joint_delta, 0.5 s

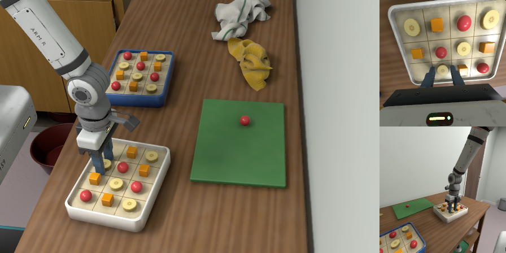R joints 7 19 132 -1 30 1, 436 -47 50, -1 0 -100, -14 -99 1, 38. Torso joints 493. Base. Camera 756 -776 840, -12 74 -67, 99 13 -3

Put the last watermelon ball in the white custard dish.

R482467458508575511503 B500500500
